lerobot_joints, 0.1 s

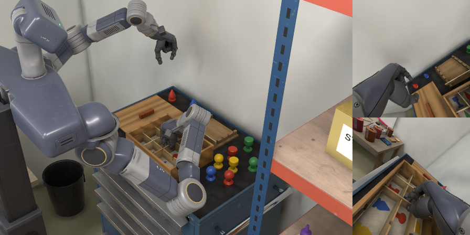R joints 41 54 -73 89 85 -76 -53, 456 -57 47, 1 9 -100, -2 100 9, 1, tips 14 39 124, 24 55 126, 6 55 125, -10 42 56, -22 41 51. L joints 25 94 -61 83 60 -97 48, 579 106 297, 0 0 -100, -100 0 0, 24, tips 15 -20 124, 15 -74 125, 6 -43 74, -10 -40 66, -22 -39 60. Torso joints 686. Base. Camera -350 -1043 1090, 53 62 -58, 76 -65 0
{"right_j1.pos": 40.8, "right_j2.pos": 53.9, "right_j3.pos": -73.0, "right_j4.pos": 89.0, "right_j5.pos": 85.4, "right_j6.pos": -76.1, "right_j7.pos": -53.3, "right_grip.pos": 1, "right_thumb_x.pos": 14.3, "right_thumb_y.pos": 38.7, "right_thumb_z.pos": 124.3, "right_index_x.pos": 23.8, "right_index_y.pos": 55.0, "right_index_z.pos": 125.6, "right_middle_x.pos": 6.1, "right_middle_y.pos": 54.8, "right_middle_z.pos": 125.3, "right_ring_x.pos": -10.4, "right_ring_y.pos": 42.5, "right_ring_z.pos": 56.2, "right_little_x.pos": -21.9, "right_little_y.pos": 41.4, "right_little_z.pos": 51.2, "left_j1.pos": 25.5, "left_j2.pos": 94.2, "left_j3.pos": -60.7, "left_j4.pos": 82.9, "left_j5.pos": 59.5, "left_j6.pos": -97.0, "left_j7.pos": 48.5, "left_grip.pos": 25, "left_thumb_x.pos": 14.7, "left_thumb_y.pos": -19.8, "left_thumb_z.pos": 124.1, "left_index_x.pos": 15.3, "left_index_y.pos": -74.1, "left_index_z.pos": 125.1, "left_middle_x.pos": 6.4, "left_middle_y.pos": -43.4, "left_middle_z.pos": 74.1, "left_ring_x.pos": -9.9, "left_ring_y.pos": -40.2, "left_ring_z.pos": 65.9, "left_little_x.pos": -21.6, "left_little_y.pos": -39.3, "left_little_z.pos": 59.6, "t1.pos": 685.8, "forward.pos": 0.0, "left.pos": 0.0, "turn_left.pos": 0.0}

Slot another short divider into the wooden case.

{"right_j1.pos": 40.8, "right_j2.pos": 53.9, "right_j3.pos": -73.0, "right_j4.pos": 89.0, "right_j5.pos": 85.4, "right_j6.pos": -76.1, "right_j7.pos": -53.3, "right_grip.pos": 7, "right_thumb_x.pos": 14.3, "right_thumb_y.pos": 35.3, "right_thumb_z.pos": 124.2, "right_index_x.pos": 23.8, "right_index_y.pos": 58.6, "right_index_z.pos": 125.5, "right_middle_x.pos": 6.0, "right_middle_y.pos": 58.3, "right_middle_z.pos": 125.2, "right_ring_x.pos": -10.1, "right_ring_y.pos": 42.3, "right_ring_z.pos": 56.2, "right_little_x.pos": -21.2, "right_little_y.pos": 40.6, "right_little_z.pos": 52.0, "left_j1.pos": 25.5, "left_j2.pos": 94.2, "left_j3.pos": -60.7, "left_j4.pos": 82.9, "left_j5.pos": 59.5, "left_j6.pos": -97.0, "left_j7.pos": 48.5, "left_grip.pos": 25, "left_thumb_x.pos": 14.7, "left_thumb_y.pos": -19.3, "left_thumb_z.pos": 124.6, "left_index_x.pos": 15.3, "left_index_y.pos": -74.3, "left_index_z.pos": 125.2, "left_middle_x.pos": 6.1, "left_middle_y.pos": -43.5, "left_middle_z.pos": 73.4, "left_ring_x.pos": -9.9, "left_ring_y.pos": -40.2, "left_ring_z.pos": 66.0, "left_little_x.pos": -21.4, "left_little_y.pos": -39.3, "left_little_z.pos": 59.7, "t1.pos": 685.9, "forward.pos": -0.1, "left.pos": 0.2, "turn_left.pos": 0.0}
